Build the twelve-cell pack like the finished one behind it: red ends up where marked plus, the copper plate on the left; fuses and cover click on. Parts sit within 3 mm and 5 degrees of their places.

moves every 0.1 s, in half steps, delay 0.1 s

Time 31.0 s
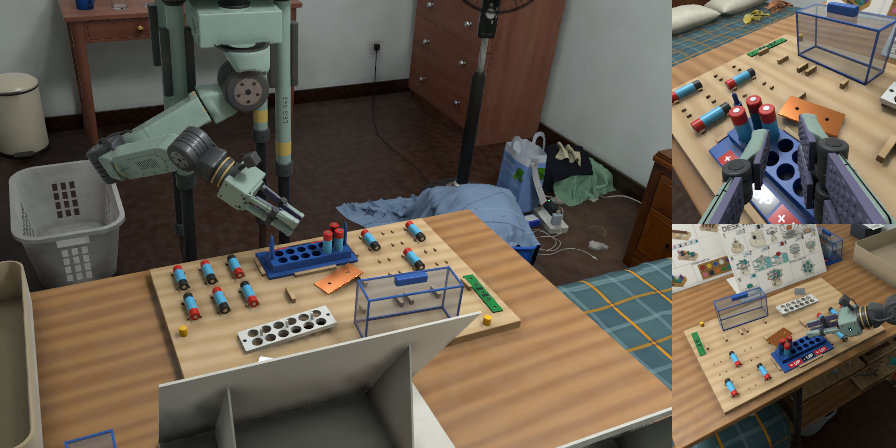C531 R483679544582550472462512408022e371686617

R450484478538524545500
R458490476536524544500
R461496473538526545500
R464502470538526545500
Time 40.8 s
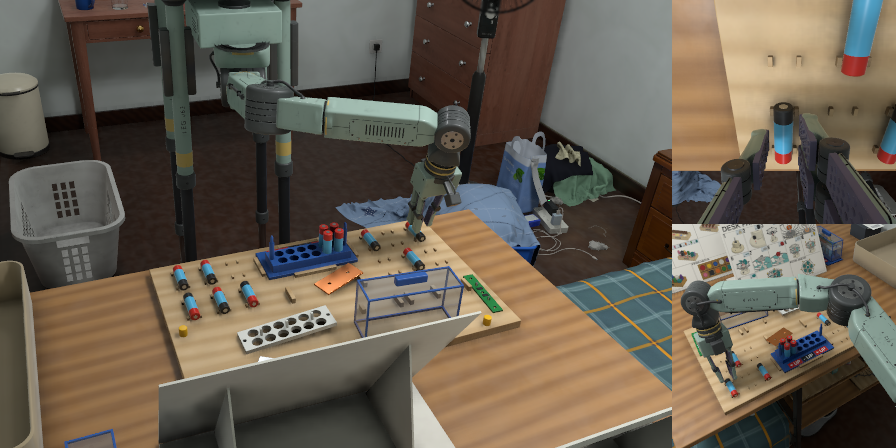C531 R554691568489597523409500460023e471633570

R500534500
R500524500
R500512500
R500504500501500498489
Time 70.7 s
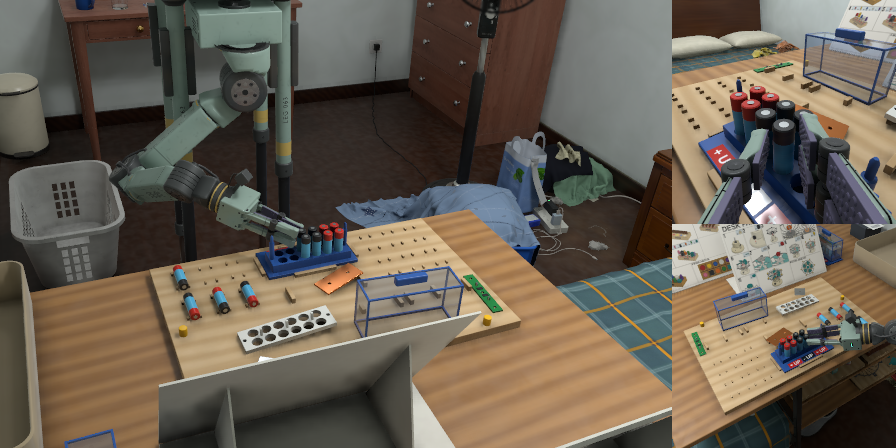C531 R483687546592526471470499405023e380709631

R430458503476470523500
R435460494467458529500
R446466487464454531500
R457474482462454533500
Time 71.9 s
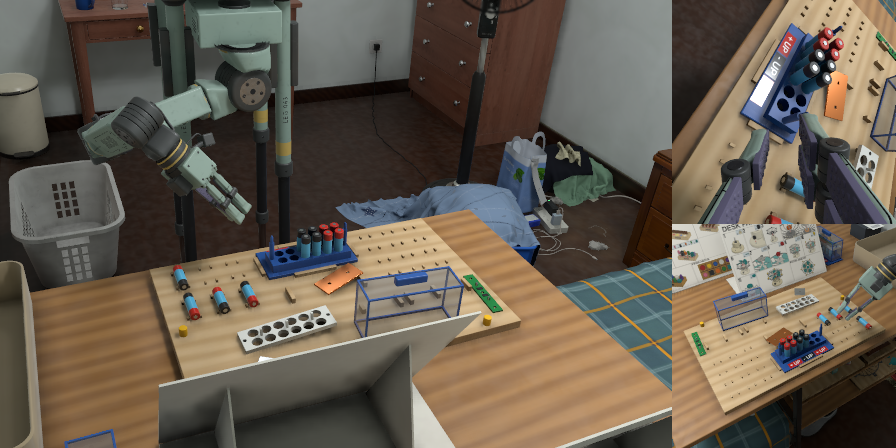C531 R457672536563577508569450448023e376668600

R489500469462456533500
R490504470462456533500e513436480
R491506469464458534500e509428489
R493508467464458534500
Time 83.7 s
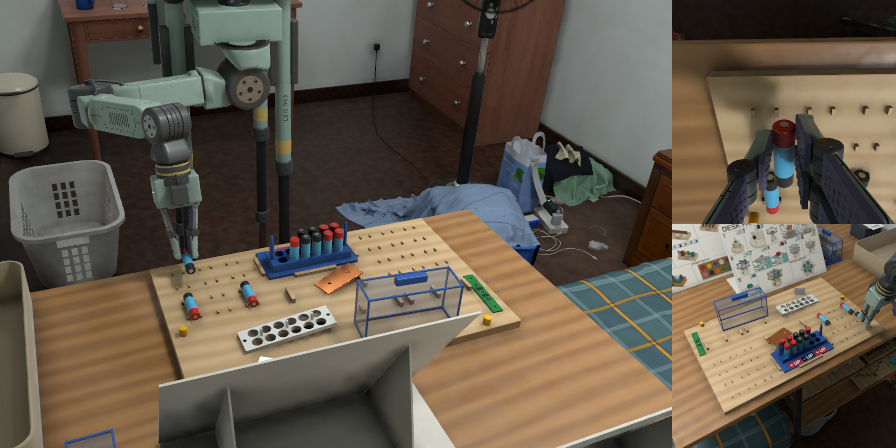C531 R435688529512597479593497537017e369651608

R551464528536544466500
R551468525536544466500
R547470523538544467500
R545472519536544469500
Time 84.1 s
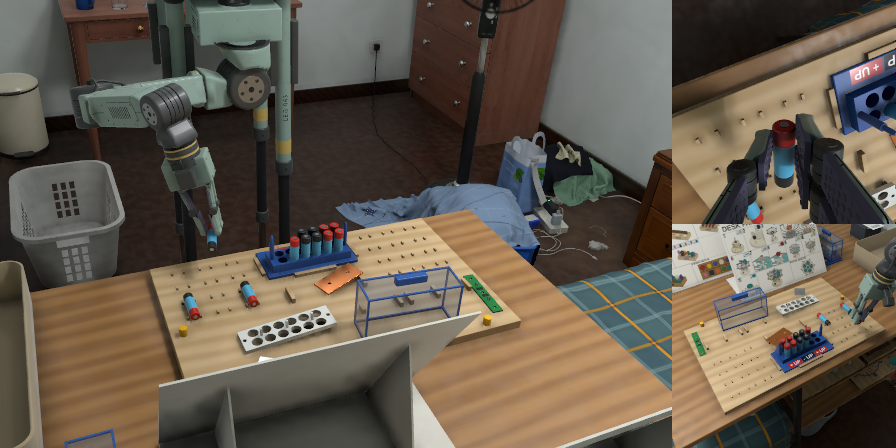C531 R447679536531595496595470503017e372650603

R544476516535544468500
R543478515536544466500
R539480513536544466500
R537482512536544466500
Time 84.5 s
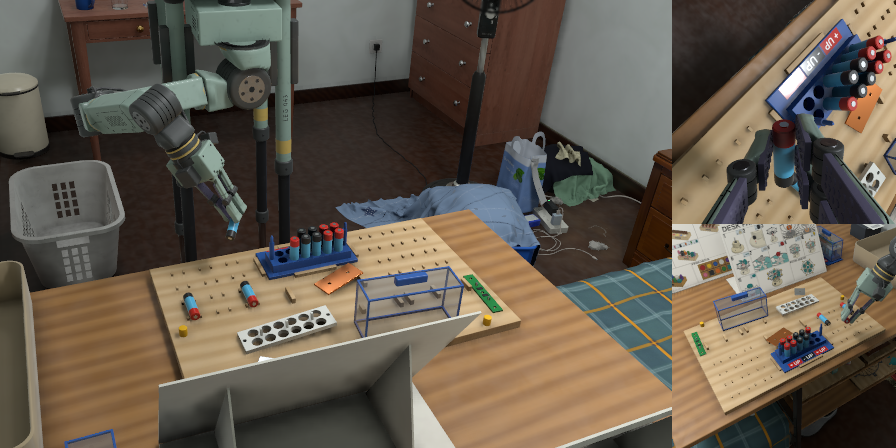C531 R455674539550586506583454468017e373655603

R537484512536546466500
R535488508535544468500
R533494507536544466500
R532498506536544466500
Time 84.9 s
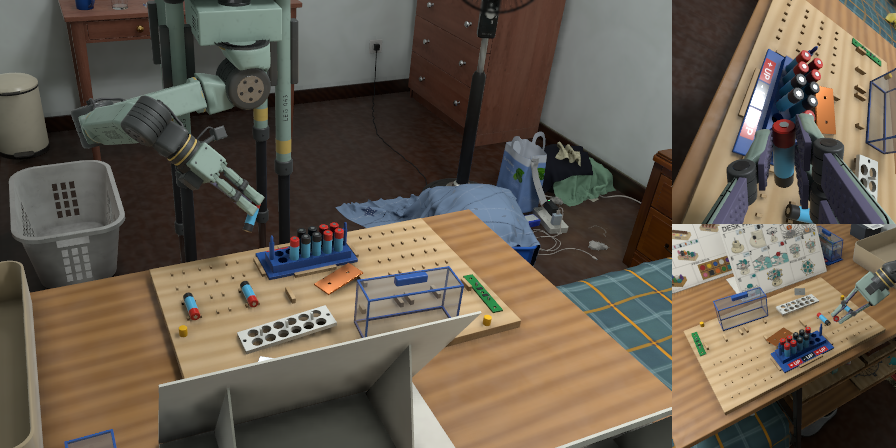C531 R464670542575566506548452427017e371663607

R532500506538546467500
R530506505536544469500
R528514504535544468500
R528524501536544466500e490546557
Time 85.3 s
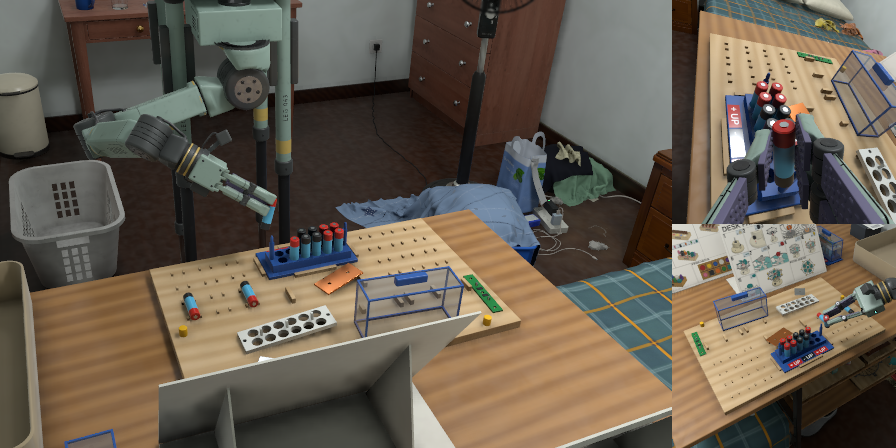C531 R471670543589546493510468406017e368674616

R529534499535544468500e492542557
R527544498530538472500e498540548
R525548497518524483500
R521544497510512492500
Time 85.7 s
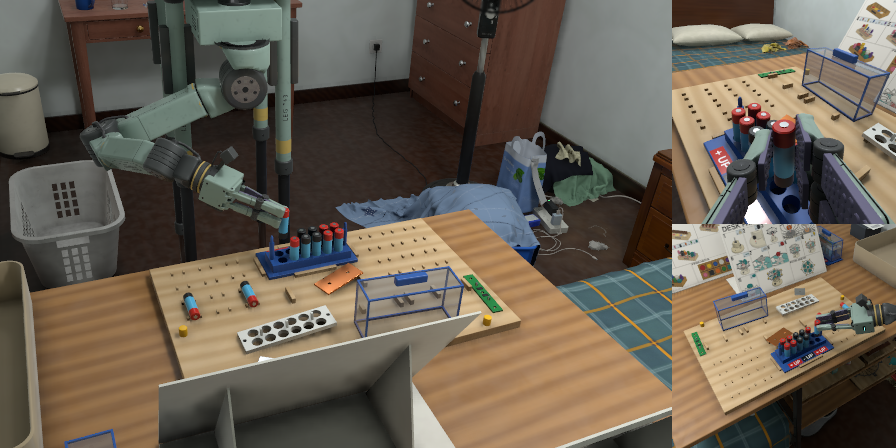C531 R478677543592528474474495404017e367684628

R510524499
R503508499
hold
R500500500
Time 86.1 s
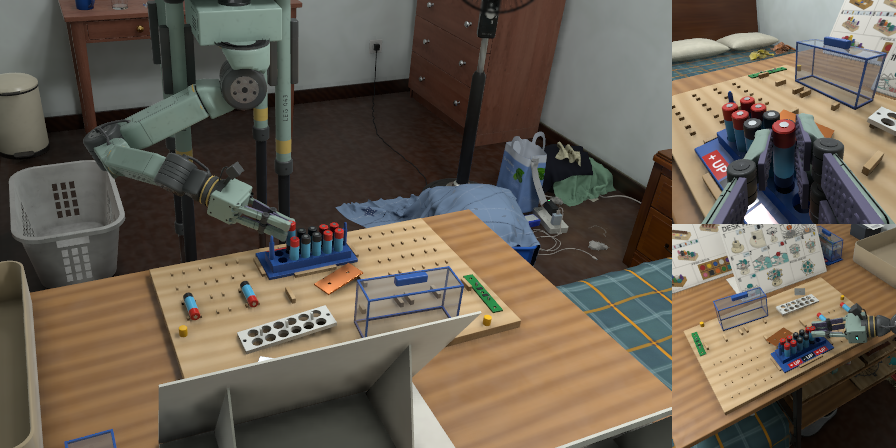C531 R481683543592525470469500405017e367687629

hold
R498502499
R498504499499500502500
R498508499
R500510500
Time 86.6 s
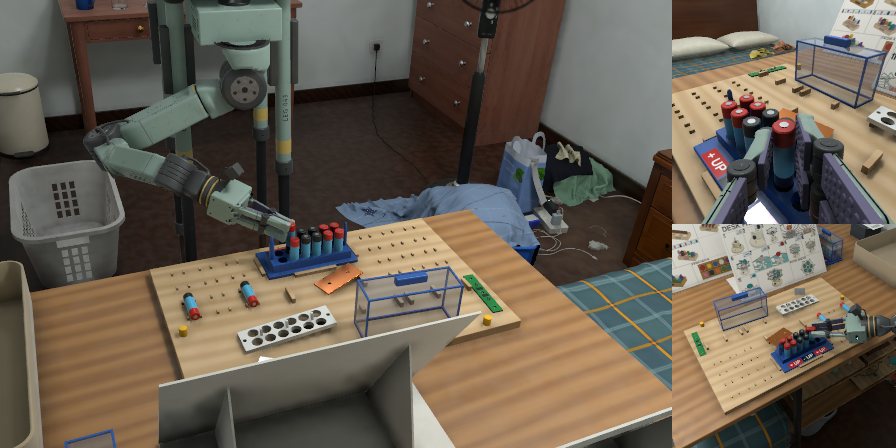C531 R480684543592526470469500405017e367687629

R500512500
R500512500
R500512500
R500510500
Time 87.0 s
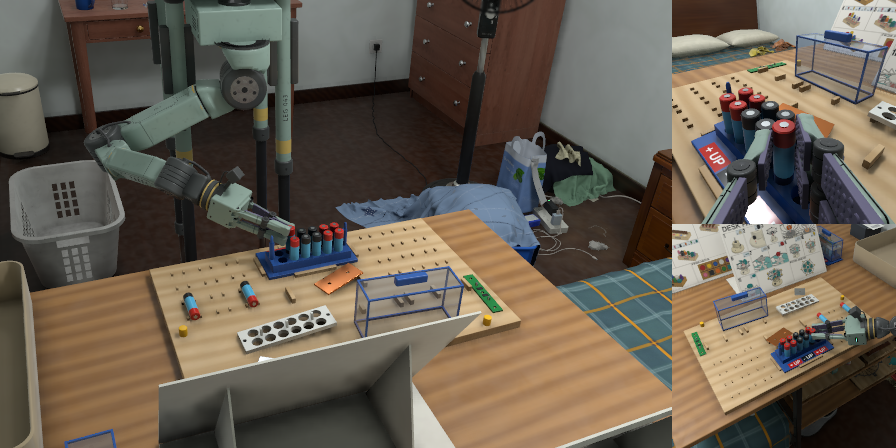C531 R480686543592526470469499405017e368688630

R500510500
R500512500
hold
hold
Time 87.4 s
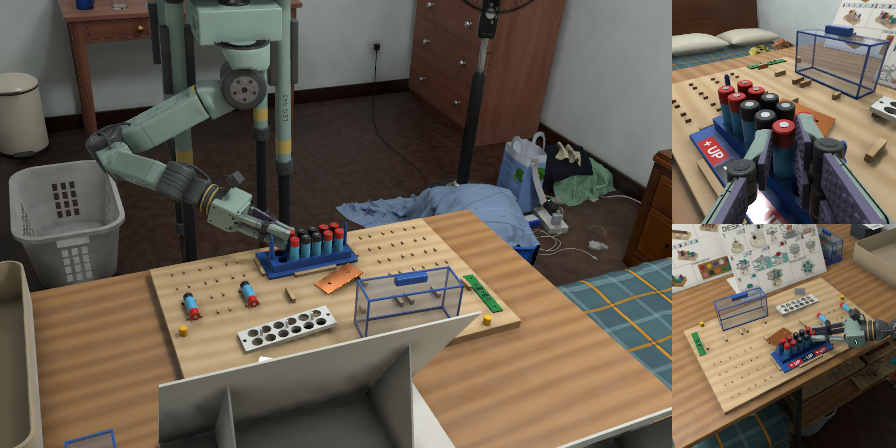C531 R480689543592526470469499405017e368689630

hold
R500500500500500500510
R500500500500500500506
hold
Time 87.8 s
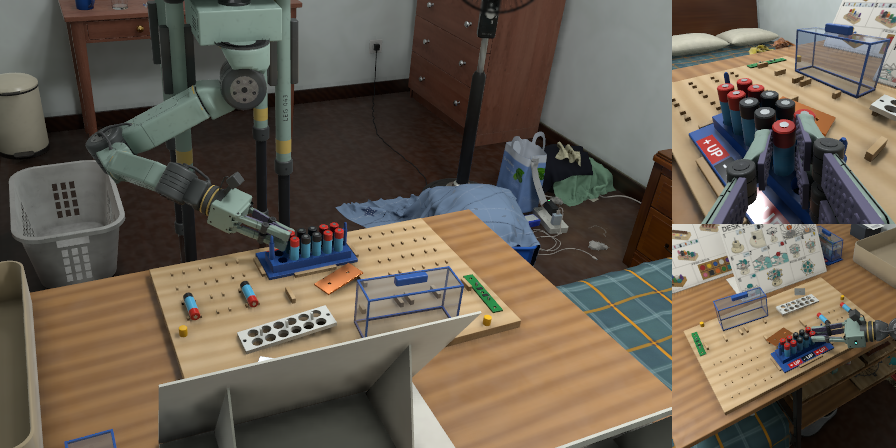C531 R480689543592526470469499405020e368690630

hold
R488492504502500501500
R463474510504502505500
R437456510513506513500
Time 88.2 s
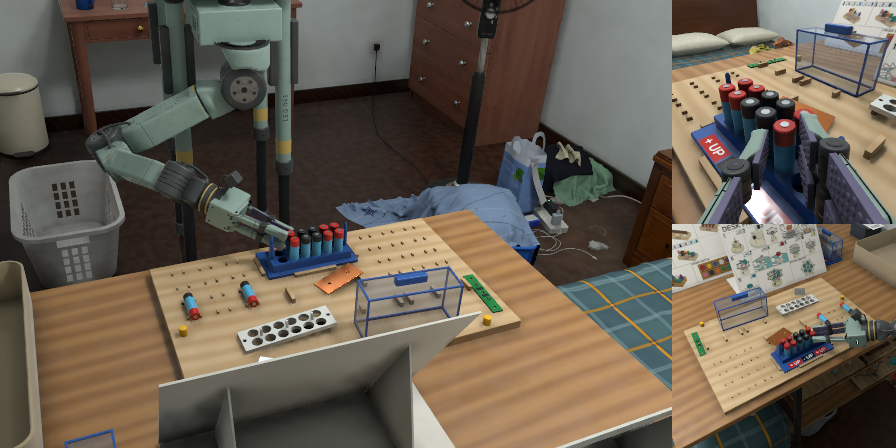C531 R478688543591527470469500405023e368689631

R422444503524514525500
R428444490532520535500
R445454475537522542500
R468468461539522543500
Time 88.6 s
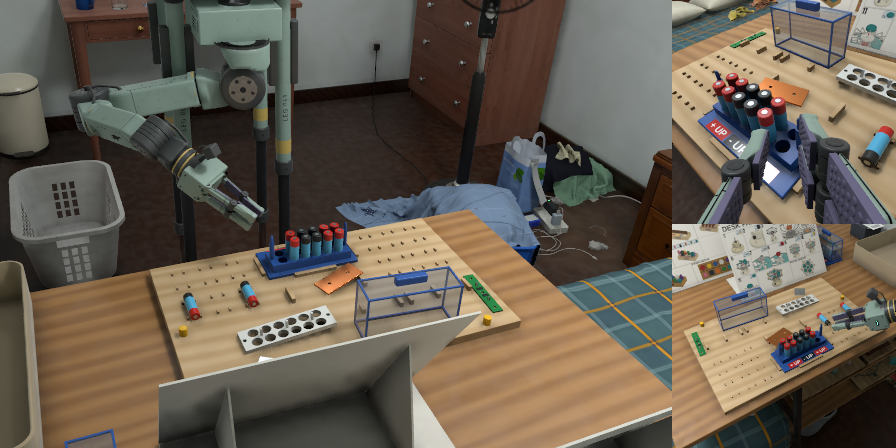C531 R463676543579551468457510410023e360665634

R484480450540524545500
R496490443540526545500
R505498439539526543500e584388397
R512506436539524543500e595442380
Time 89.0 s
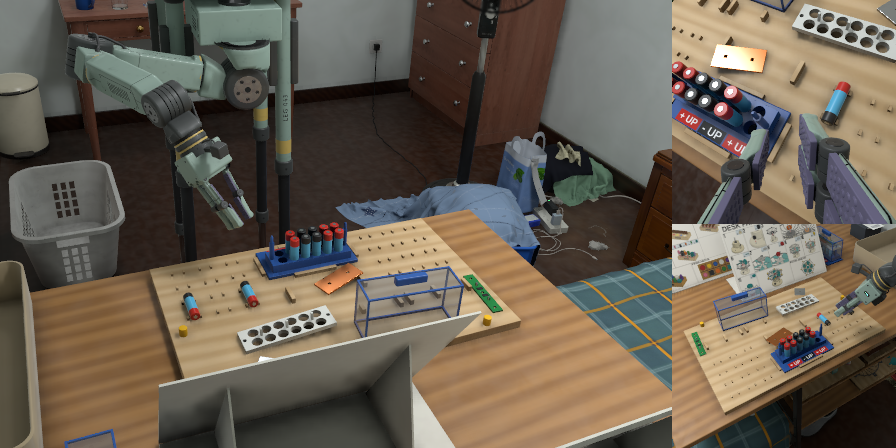C531 R460672532552582476437518425023e368628617

R518514434539524546500e607476372
R521524433539526546500e621500373
R525534435538526545500e639506382
R525544438537522542500e651514397
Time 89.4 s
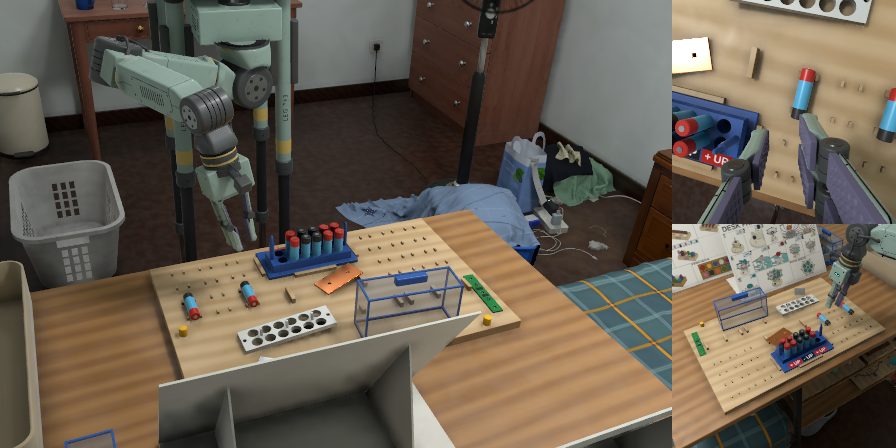C531 R464675517518598498419514443023e391620591

R525554442534520540500
R522560455530518535500
R515562472520512525500e606538456
R507552485509506513500
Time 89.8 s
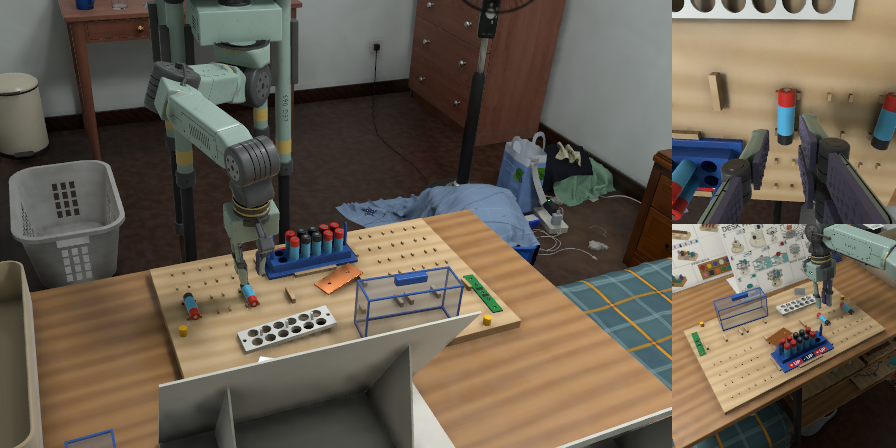C531 R469686506493597521409503458023e424626571

R500530493501502506500
hold
R500504500500500500500
hold
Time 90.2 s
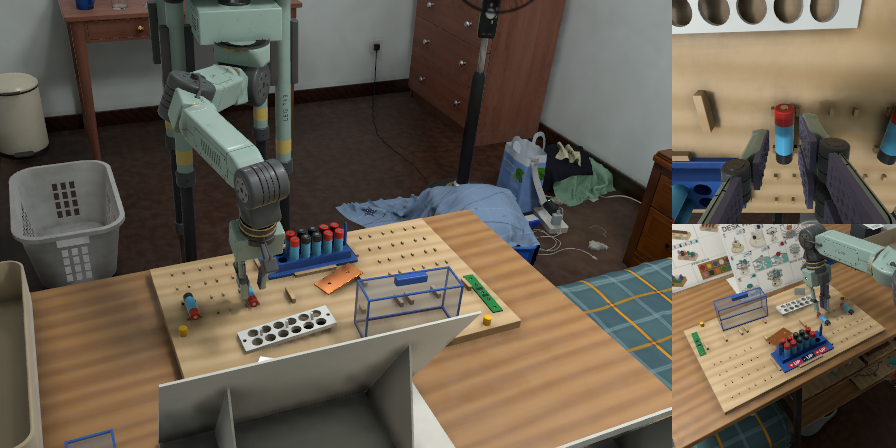C531 R470691505490597524408500460023e431630569

hold
hold
R500518500
R499534502
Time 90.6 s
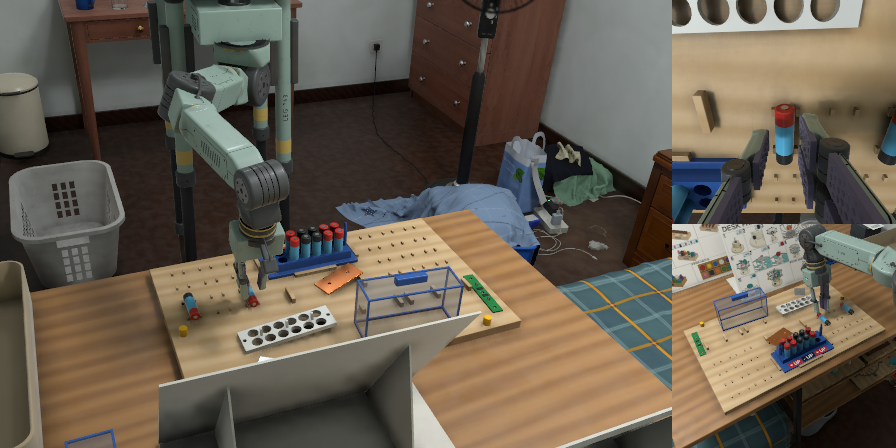C531 R470691505490597524408500460023e431630569

R497534501
R497524501
R500512500
R500504500500498500489
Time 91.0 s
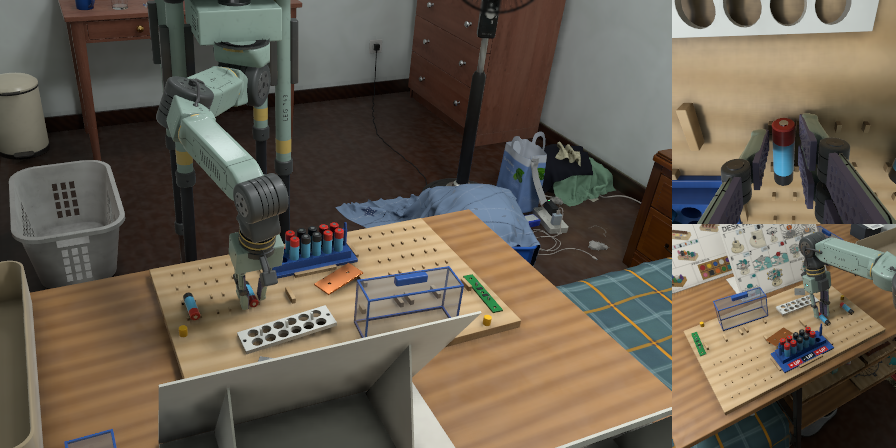C531 R470698505490597524408500460023e430633568

hold
R500500500500500500500
hold
hold
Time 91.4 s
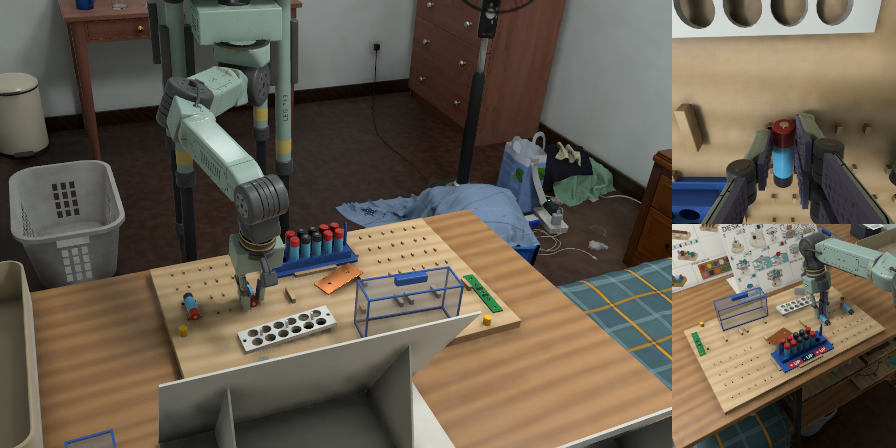C531 R470698505489597524409500459018e430633568

hold
hold
R500490500
R502478501498500496500
R506452506490492486500
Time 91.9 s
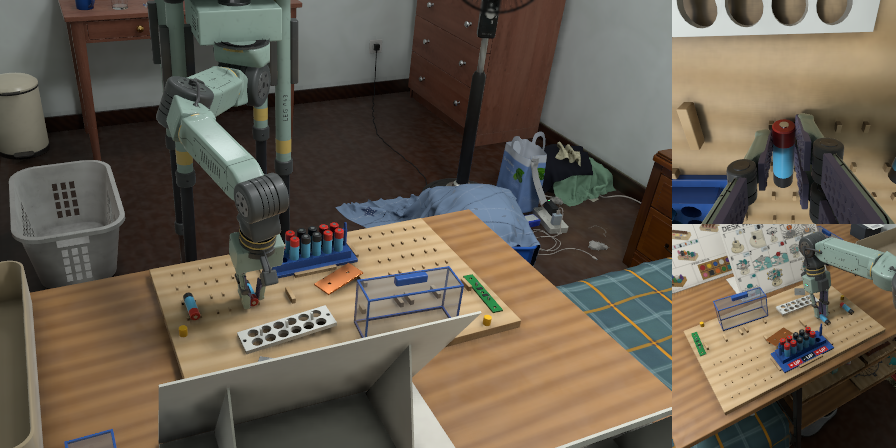C531 R470697505490597524409500459017e430633568

R510432514482482472500
R514430523475476461500
R516446531472472454500
R518460535468468449500
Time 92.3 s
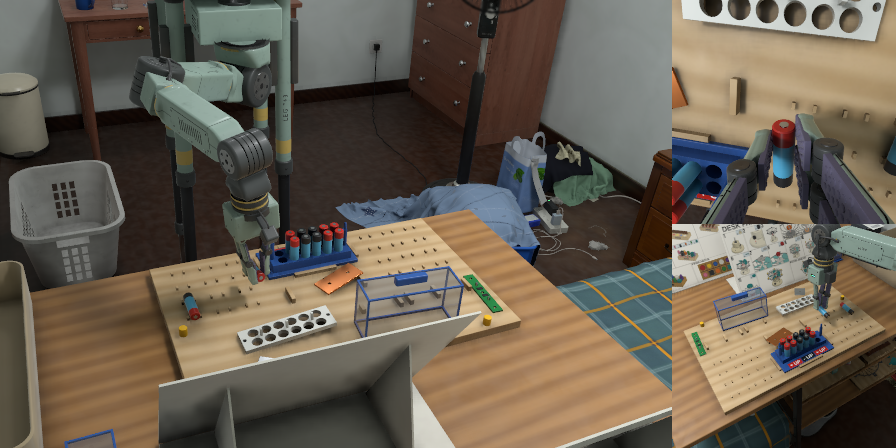C531 R472684509509599508417512446017e415625574

R517468537469468447500
R516476538469468447500
R513484539468468449500
R510490540467468448500
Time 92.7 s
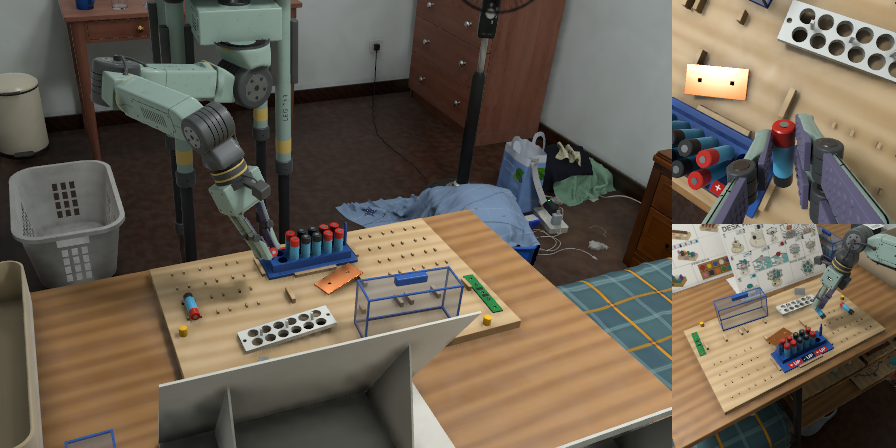C531 R476677517545589492439523424017e391630587

R508494540468468446500
R506502539469466447500
R504508538468468449500
R504514535468470449500
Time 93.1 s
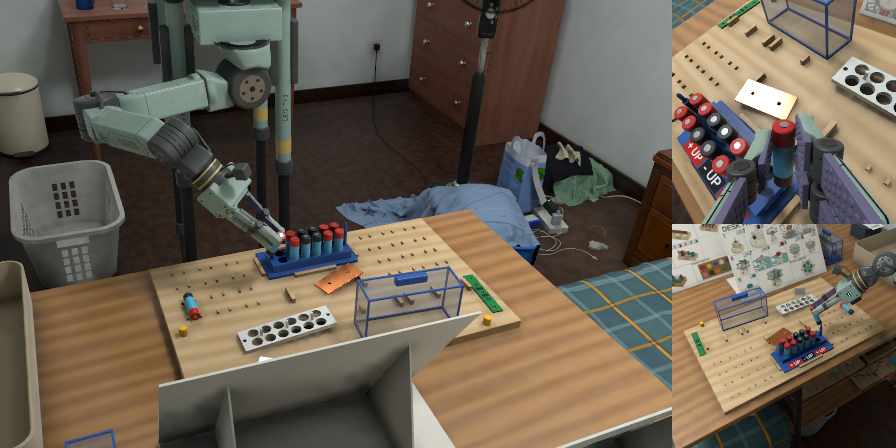C531 R477677526577563488469520407017e375654600

R502520534469470452500
R499528528471470456500
R499528521476476463500
R500520512487486480500
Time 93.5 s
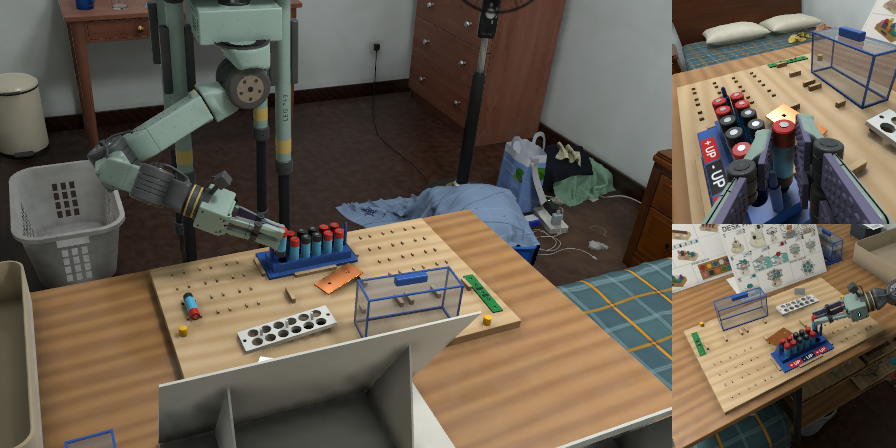C531 R477680532594534494492507401017e376687610

hold
hold
R500500500500500500500
hold
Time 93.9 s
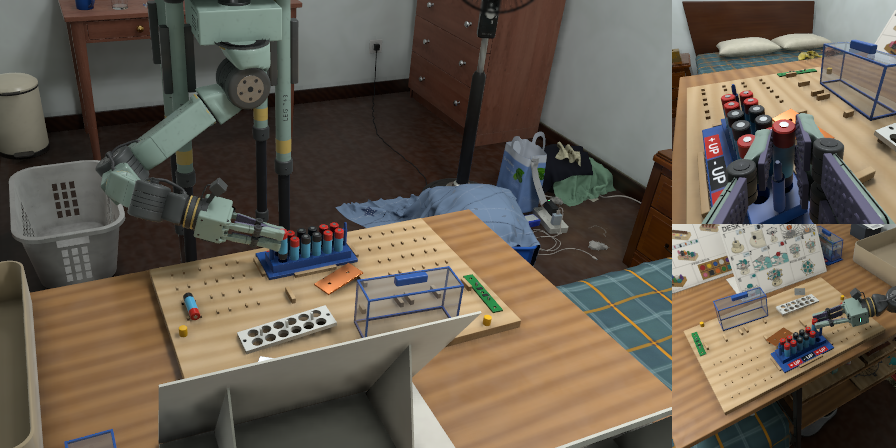C531 R477683533597525499498501400017e380694612

hold
R500504500
R502508501499500502500
R502510501
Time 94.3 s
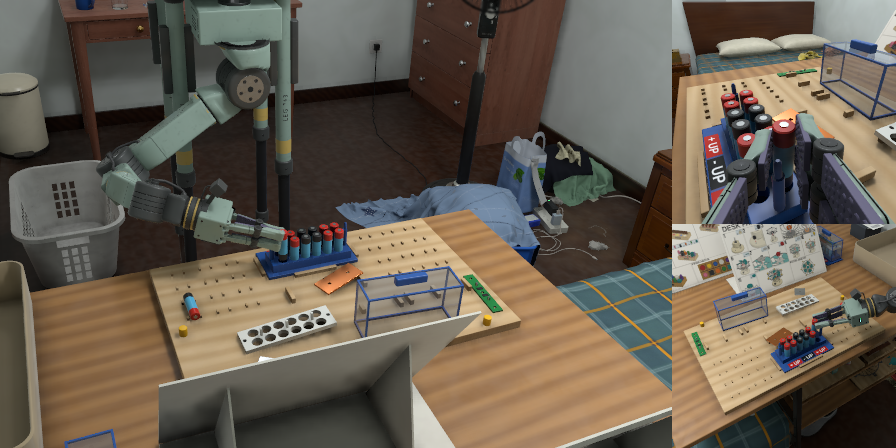C531 R477684533597525499498501400017e380694612

R502510501
R500512500
R500512500
R500512500
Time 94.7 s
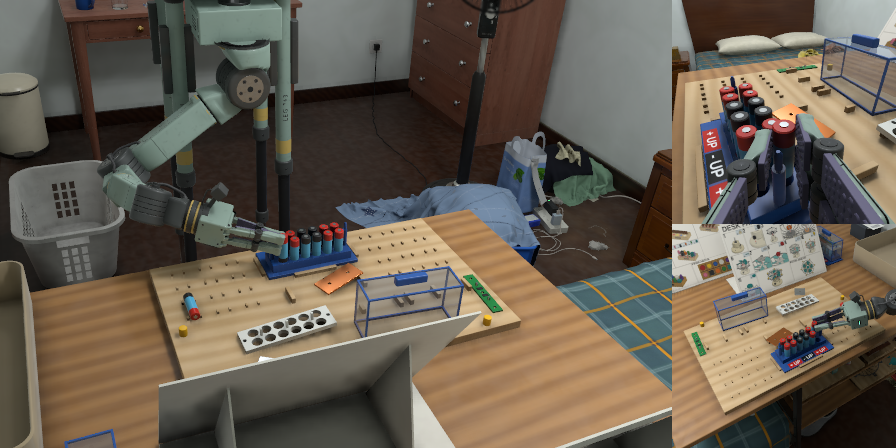C531 R477686533597525498498501400017e380695613

R500512500
R500512500
R502510501
R500506500
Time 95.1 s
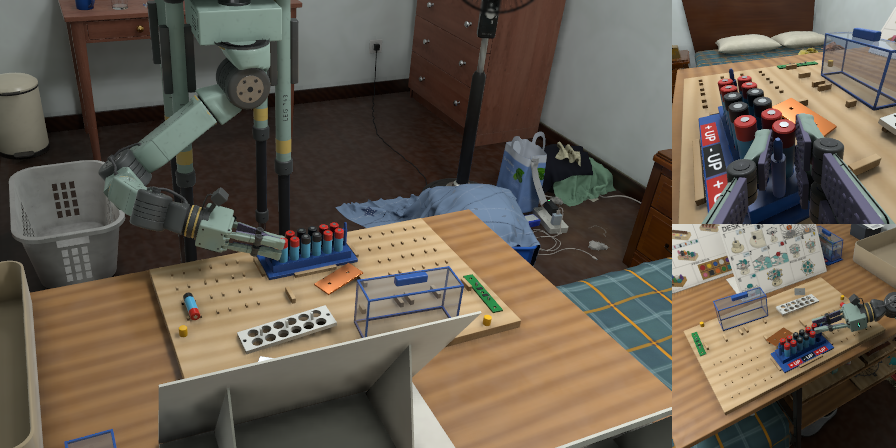C531 R477689533597525499498501400017e381697613

R500502500
hold
hold
R500502500500500500510
R500502500500500500505
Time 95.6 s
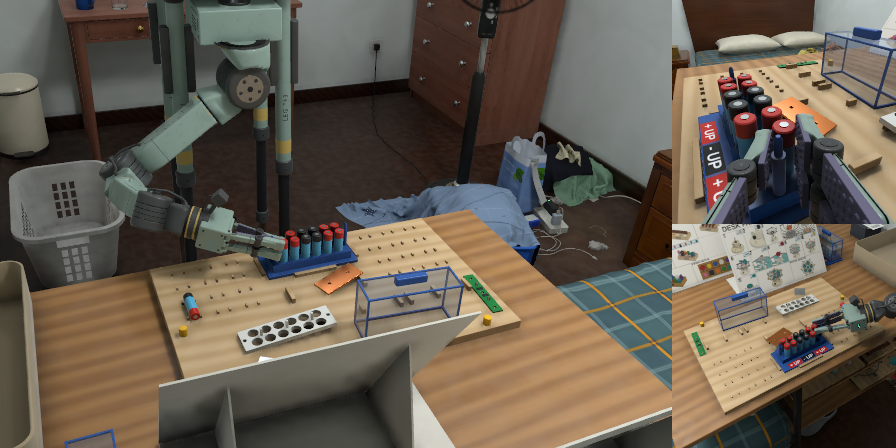C531 R477689533597525498498501400017e381697613

hold
hold
R496488500501500503500
R487460499
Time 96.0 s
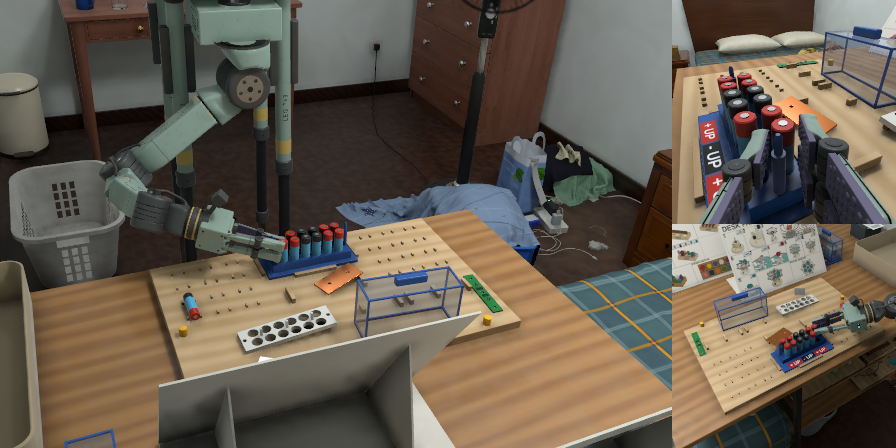C531 R477689533597525498498501400022e381697614

R477434495506506509500
R467418489516516524500
R462420481522522536500
R461432475528526542500
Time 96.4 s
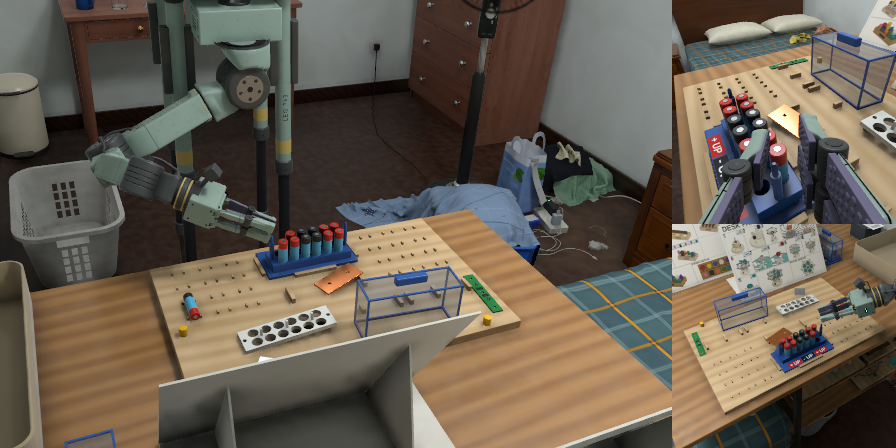C531 R471675531592538494490508401022e375685611

R465452473530530545500
R469466471530530545500
R471476467530530545500
R471486463530530545500
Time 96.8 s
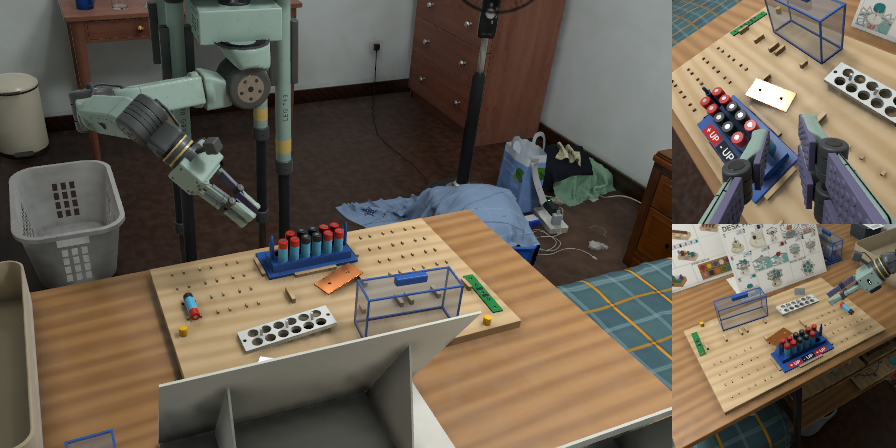C531 R464665525572568488464522409022e371653606

R471494463529530547500
R474500462529530547500
R475506461529530547500
R475512458529530547500
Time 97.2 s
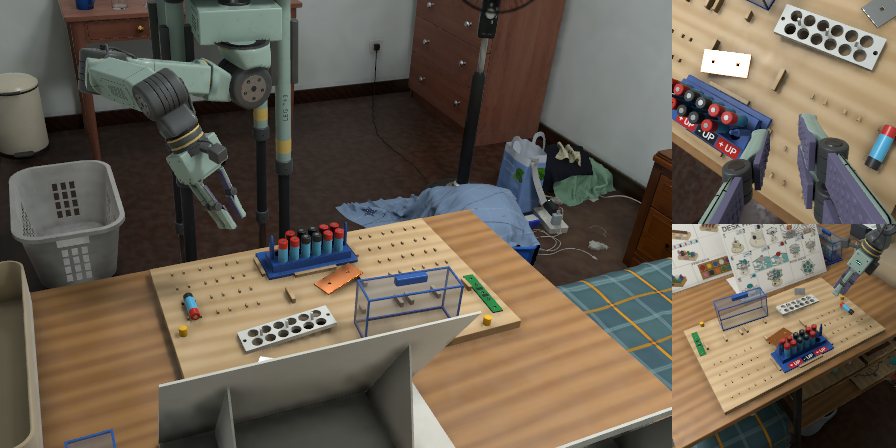C531 R458664517542591493437524426022e381628597

R476520456530528545500
R475528453531530548500
R474536451529528547500
R474544451525526542500
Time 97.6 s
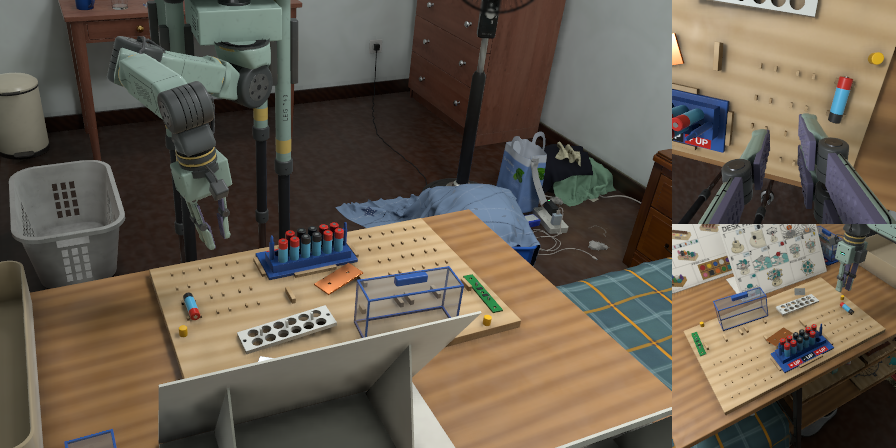C531 R453667509513599508418515444022e403618583

R474556451523522538500
R473574452514512523500
R473588457505504508500
R476580471
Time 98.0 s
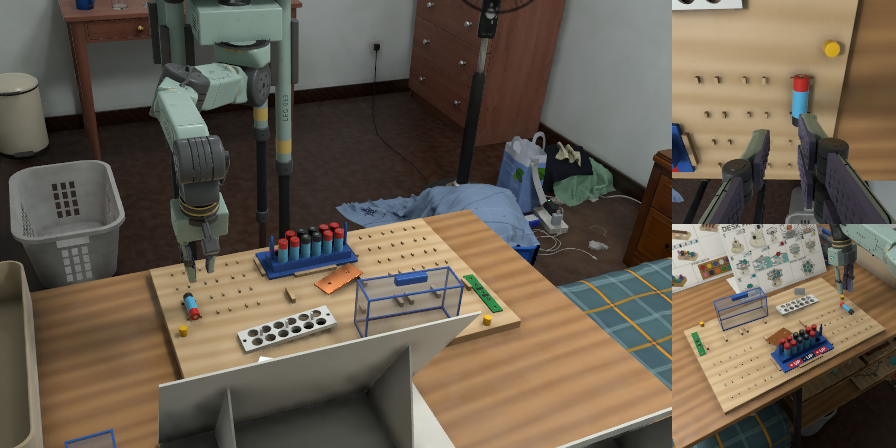C531 R447680497490597524408501460022e428627570

R490564486499498502500
R497538493
hold
R500504500
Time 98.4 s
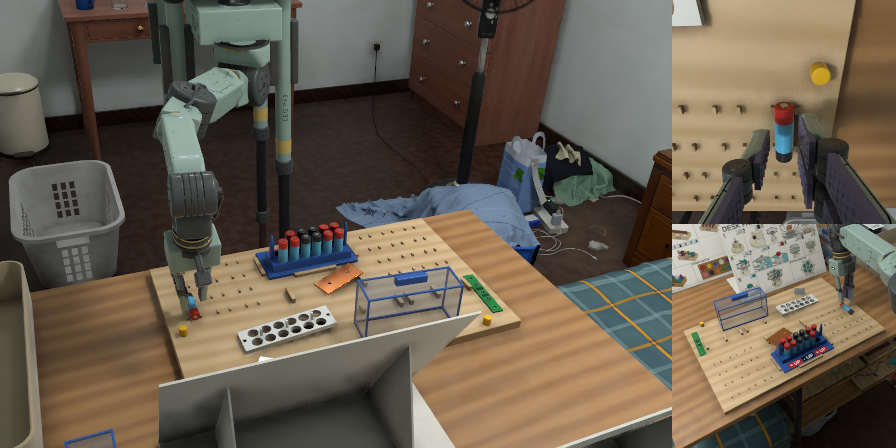C531 R444691494489597524408500460022e431635568

hold
hold
R500518500
R500534500
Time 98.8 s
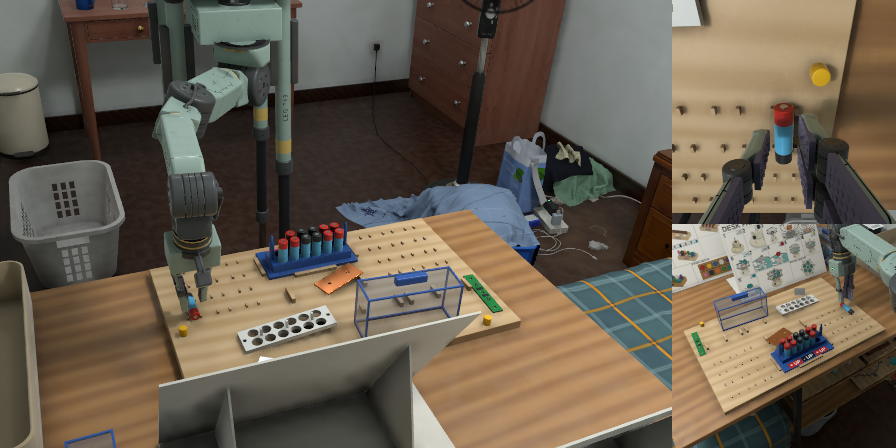C531 R445691494489597523409500460022e431635568

R500536500
R500526500
hold
R500504500500500500490
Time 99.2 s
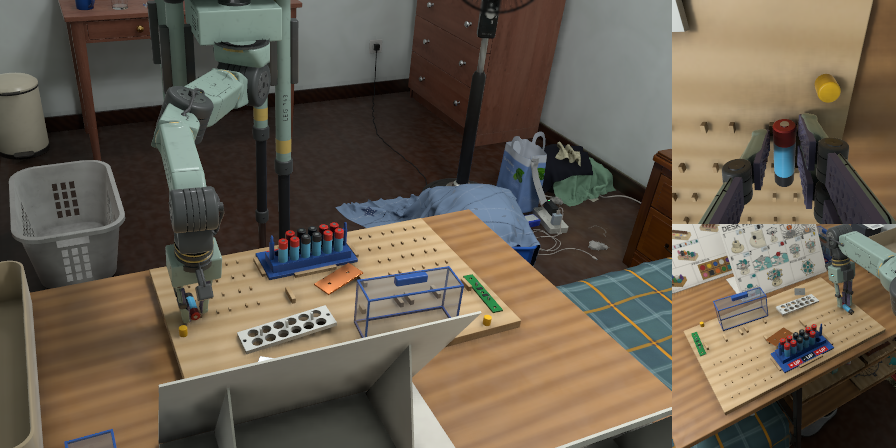C531 R445698494489597524409500460022e430638567

hold
R500500500
hold
hold
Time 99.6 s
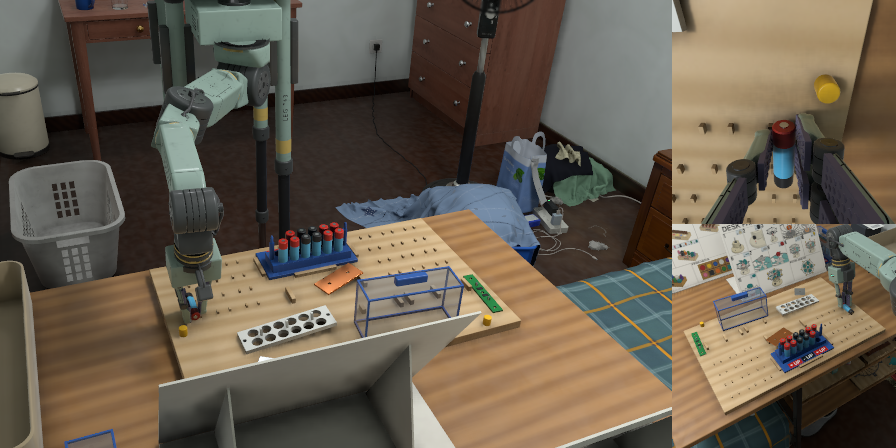C531 R445698494489597524409500460018e430638567

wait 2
R500490500
R502480501498500499500
R505466510489498491500
R510456521477494483500
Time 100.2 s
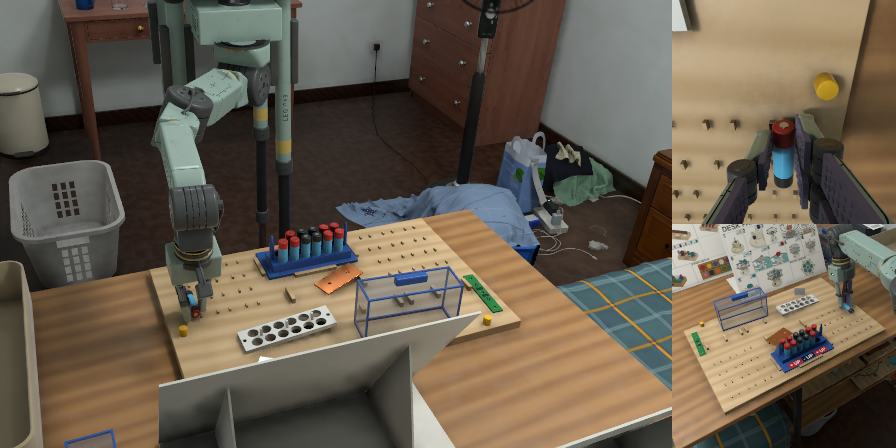C531 R445696494490597523409500459017e429637568

R514448530471494479500
R521450542467494474500
R526456549463492472500e382450586
R530460561458490469500e376480594
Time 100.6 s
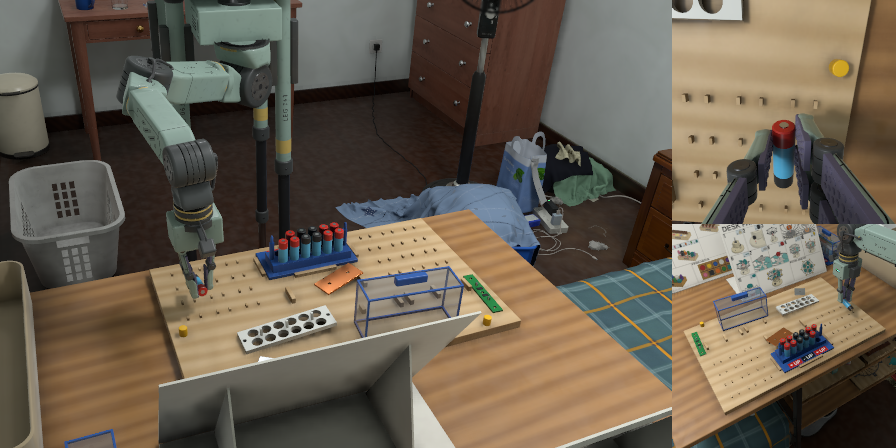C531 R448687500502600503411503455017e405625579

R536460570453488466500e373512604
R536464575451488462500e379530613
R536470577451488462500
R539478577451488462500
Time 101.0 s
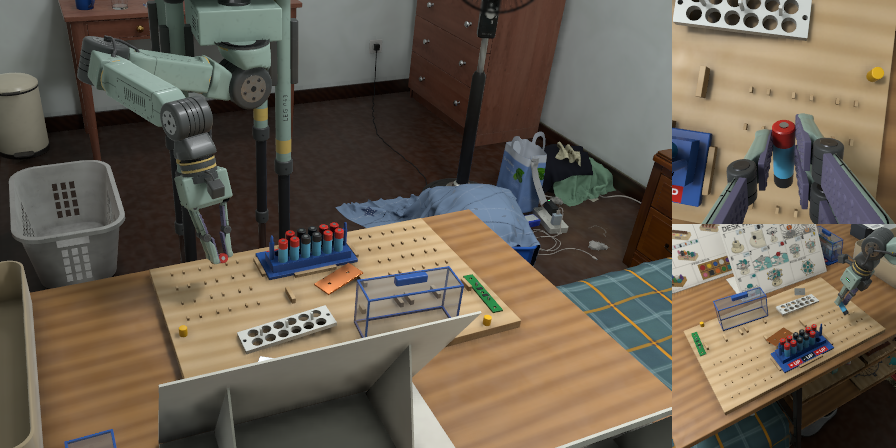C531 R455678514527592470416507446017e379624601

R541484578448488462500
R541492578448488462500
R541502573450486463500e448624597
R545516567450486463500
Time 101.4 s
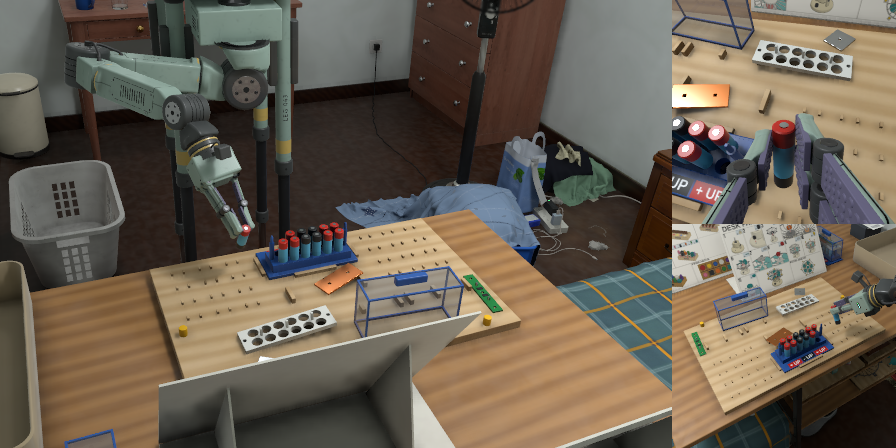C531 R463675531551564443423506437017e362637625

R547526556450488463500
R546532536460490470500
R540534511472494480500
R525528497486496491500
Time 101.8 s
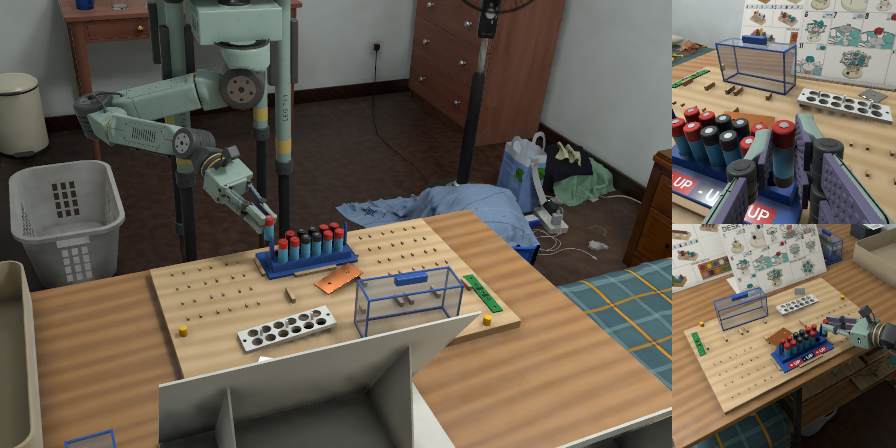C531 R472680543569526432429501429017e360676641

R511514498
hold
hold
hold
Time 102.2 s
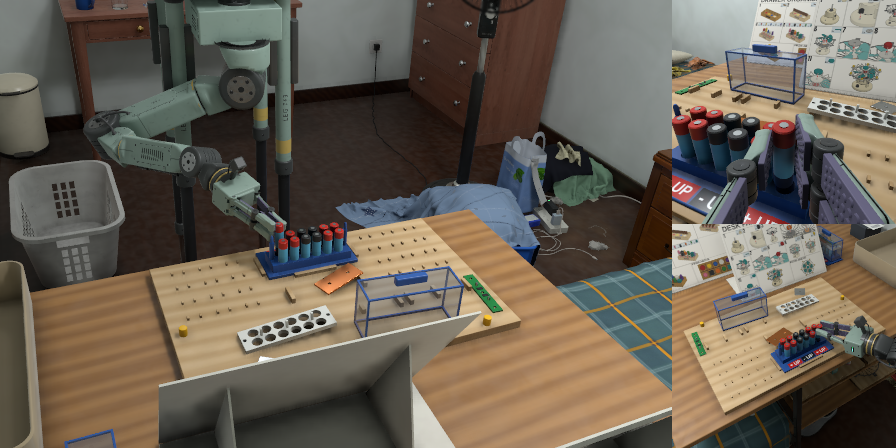C531 R476683543571519432431500428017e364685642

hold
R498500499
R497500501
R497498501
R497500501
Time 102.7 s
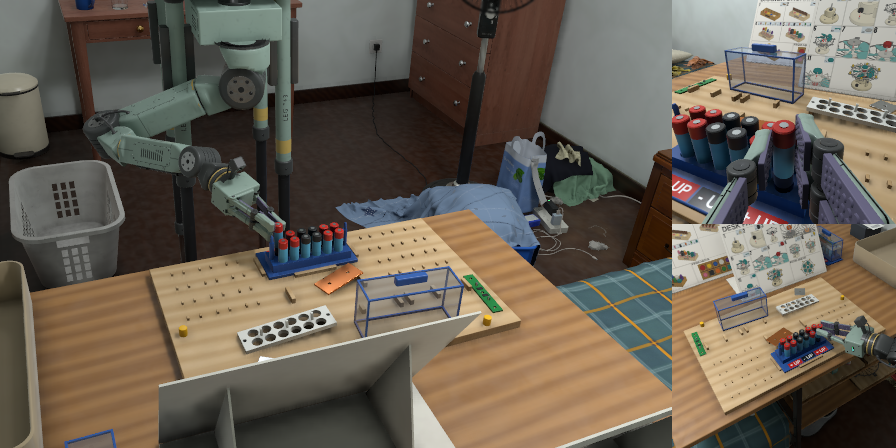C531 R475684543571520432431500428017e364685642

R500504500
R500508500
R501510498
R500512500
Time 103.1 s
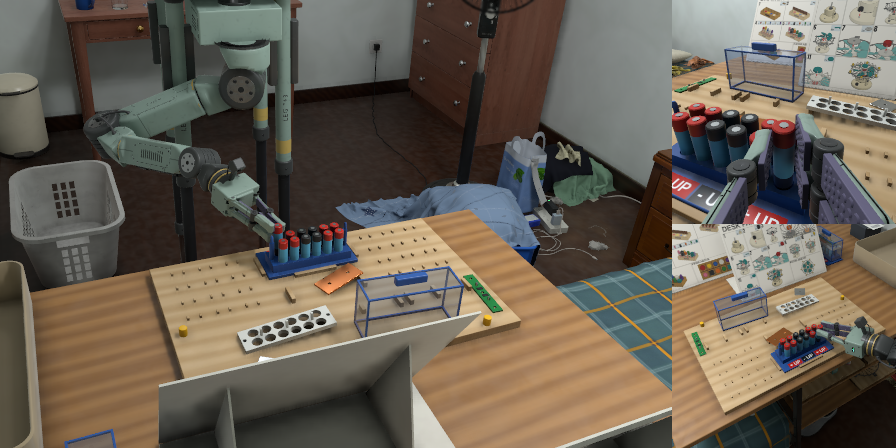C531 R475684543571520432431500428017e364685642

R500512500
R500512500
R500512500
R500510500
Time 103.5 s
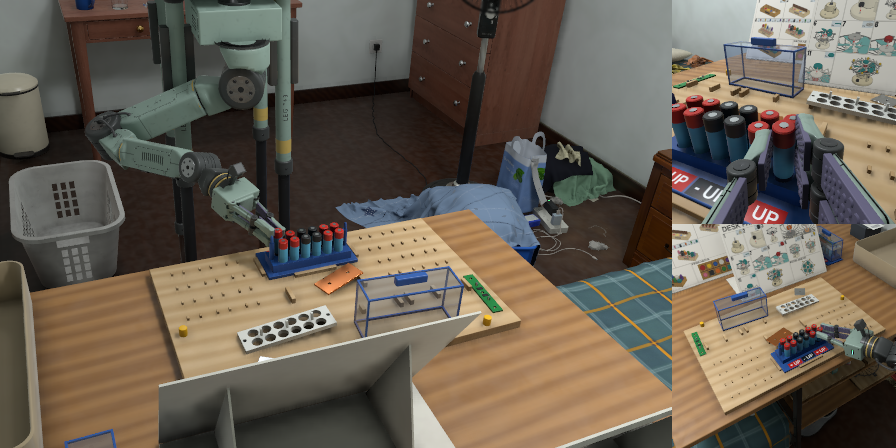C531 R475687543571520432431500428017e364686643

hold
R500502500
hold
hold
R500500500500500500510
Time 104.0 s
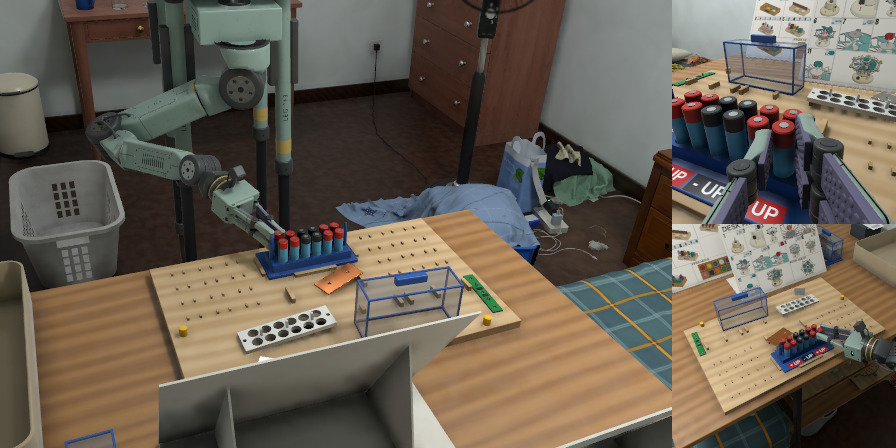C531 R475688542571520432431500428017e364687643

R500498500500500500505
hold
hold
R500500500499500502500
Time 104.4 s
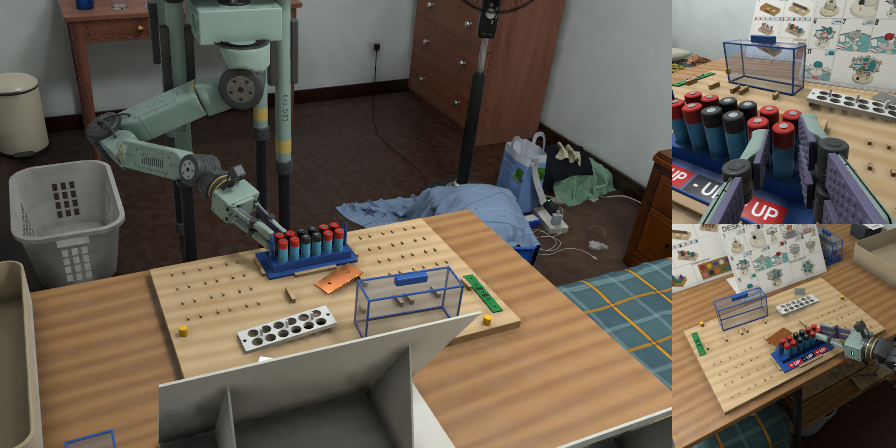C531 R475688542571520432431500428022e364687643

R490494501501492510500e476432485
R481486500503484521500e457354470
R479482499505480527500e463316465
R484486495505484522500e485330464
